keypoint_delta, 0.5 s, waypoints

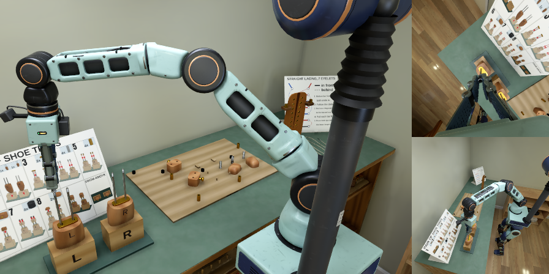R -368 497 691, -7 100 -2, -27 1 96, 11. Base. Camera 811, 1 47 88, 100 -3 0

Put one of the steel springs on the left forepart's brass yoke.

R499512500502501511507501491
